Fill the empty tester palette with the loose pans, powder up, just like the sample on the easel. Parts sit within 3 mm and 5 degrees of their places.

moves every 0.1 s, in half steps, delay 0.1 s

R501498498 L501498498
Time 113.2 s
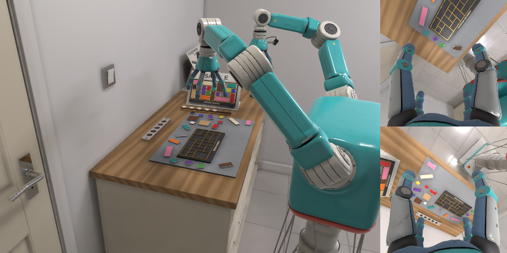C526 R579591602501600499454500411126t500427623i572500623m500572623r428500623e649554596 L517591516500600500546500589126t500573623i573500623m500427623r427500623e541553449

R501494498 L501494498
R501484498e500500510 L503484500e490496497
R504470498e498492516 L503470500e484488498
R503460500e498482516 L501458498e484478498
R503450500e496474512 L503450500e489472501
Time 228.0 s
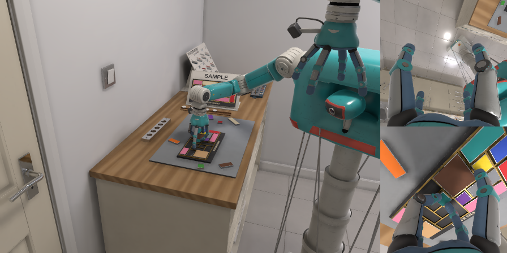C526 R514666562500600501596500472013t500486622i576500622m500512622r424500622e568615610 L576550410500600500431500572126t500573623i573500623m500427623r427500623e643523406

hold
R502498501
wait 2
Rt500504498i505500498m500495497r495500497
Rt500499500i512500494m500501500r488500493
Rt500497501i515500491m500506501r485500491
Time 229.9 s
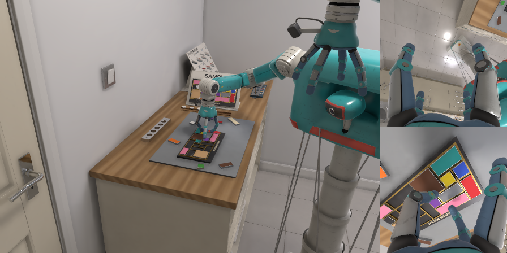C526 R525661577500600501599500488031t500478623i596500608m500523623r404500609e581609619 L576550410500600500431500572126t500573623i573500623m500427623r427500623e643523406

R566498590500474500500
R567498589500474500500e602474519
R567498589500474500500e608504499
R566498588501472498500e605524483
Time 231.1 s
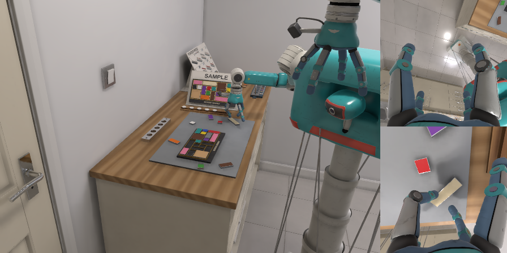C526 R562663626500600501593500538031t500478623i596500608m500523623r404500609e634611615 L576550410500600500431500572126t500573623i573500623m500427623r427500623e643523406

R502502504
hold
hold
hold
hold
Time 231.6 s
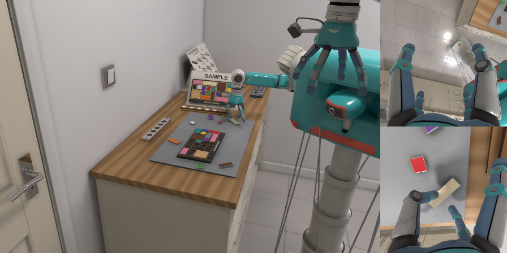C526 R563664627500600500592500538031t500478623i596500608m500523623r404500609e634612614 L576550410500600500431500572126t500573623i573500623m500427623r427500623e643523406

R498510499500496500500
R497522498500494500500
R500522497
R501516498
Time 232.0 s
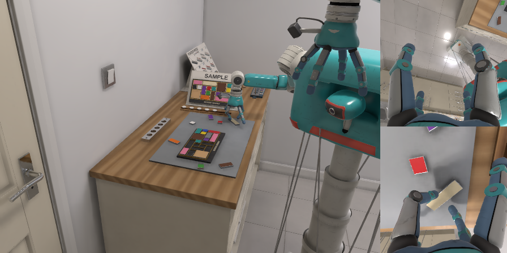C526 R562666626500600501591500541031t500478623i596500608m500523623r404500609e634613614 L576550410500600500431500572126t500573623i573500623m500427623r427500623e643523406

R500508500
R500504500
hold
hold
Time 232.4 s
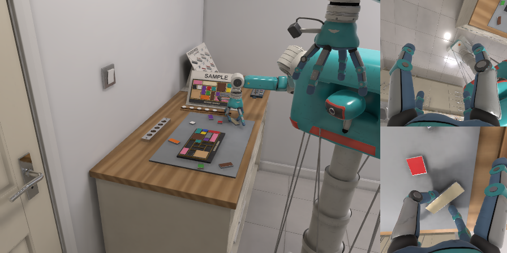C526 R562669626500600500591500541031t500478623i596500608m500523623r404500609e634614613 L576550410500600500431500572126t500573623i573500623m500427623r427500623e643523406

Rt500504500m500497500
Rt500505500m500496500
Rt500505500
Rt500505500m500496500
Rt500505500m500496500
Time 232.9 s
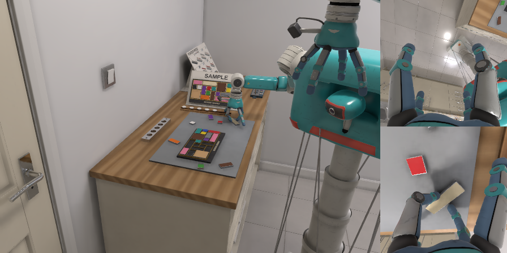C526 R562669626500600500591500541024t500482623i596500608m500520623r404500609e634614613 L576550410500600500431500572126t500573623i573500623m500427623r427500623e643523406

Rt500505500m500496500
Rt500501499m500499499
Rt500504498i498500502m500494497r501500501
Rt500505497i496500504m500492496r504500503
Rt500506498i495500504m500492497r505500504
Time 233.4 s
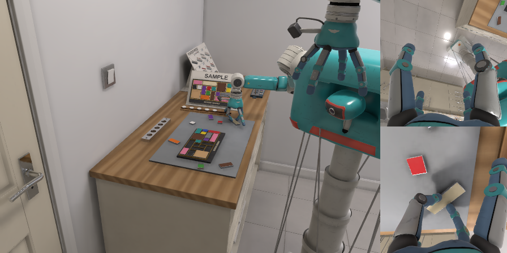C526 R562669626500600501591500541015t500487622i596500609m500516622r404500609e634614613 L576550410500600500431500572126t500573623i573500623m500427623r427500623e643523406

Rt500505498i495500504m500492497r505500504
R500492500t500505497i495500504m500491496r505500504
R500484500i495500504r505500504
R499472502i494500504r506500504
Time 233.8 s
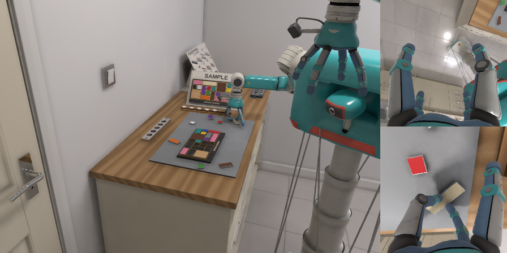C526 R562668626500600500591500541013t500488622i590500613m500515622r410500613e634614613 L576550410500600500431500572126t500573623i573500623m500427623r427500623e643523406

R498464499i494500504r506500504
R492462491500502500500i495500503r506500504
R483468479500506500500i495500503r506500503
R467482461500512500500e470520499
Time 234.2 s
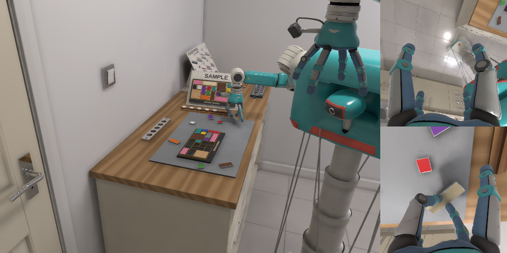C526 R561661625500600501592500540013t500488622i583500618m500515622r417500619e633611615 L576550410500600500431500572126t500573623i573500623m500427623r427500623e643523406

R452492444500518500500e454534497
R440498430500520500500i498500501r504500502e438540494
R434498422500522500500e429528503
R432496418500524500500e420512511
